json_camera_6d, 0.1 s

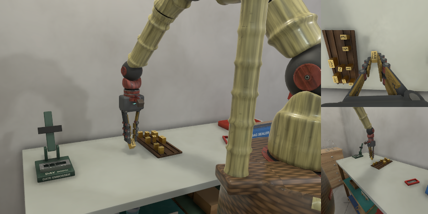R -122 125 1126, -4 97 26, -84 11 -52, 19. Camera 1281, 3 -97 -25
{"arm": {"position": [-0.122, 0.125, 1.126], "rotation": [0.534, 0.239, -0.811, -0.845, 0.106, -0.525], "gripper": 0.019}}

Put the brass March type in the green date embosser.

{"arm": {"position": [-0.121, 0.123, 1.131], "rotation": [0.352, 0.140, -0.926, -0.936, 0.052, -0.348], "gripper": 0.010}}
